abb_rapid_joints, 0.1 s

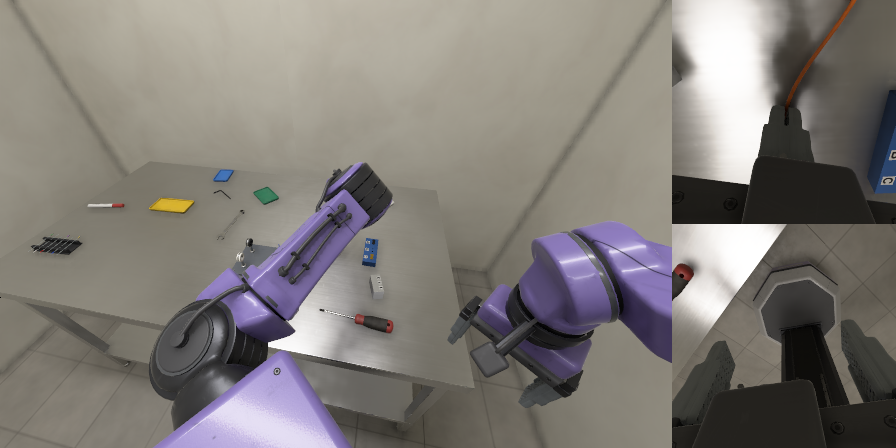R joints 153 7 57 108 129 76 -135, 358 23 268, 0 0 -100, 0 -100 0, 94. L joints 107 6 -46 71 71 -65 -16, 517 534 26, 0 0 -100, 42 -91 0, 2. Torso joints 730. Base. Camera 104 65 653, 48 57 -67, 77 -64 0
T_ROB_R: MoveAbsJ [152.9,7.0,56.5,108.2,129.5,76.1,-135.5], vmax, fine, tool0;
T_ROB_R: g_MoveTo 94.0;
T_ROB_L: MoveAbsJ [106.9,6.5,-45.5,71.3,70.8,-65.1,-16.5], vmax, fine, tool0;
T_ROB_L: g_MoveTo 1.6;
Set_torso [730.4];
Set_base [0.0,0.0,0.0];

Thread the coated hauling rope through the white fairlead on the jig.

T_ROB_L: MoveAbsJ [111.6,6.0,-47.3,73.5,69.5,-68.2,-12.7], vmax, fine, tool0;
T_ROB_L: g_MoveTo 0.0;
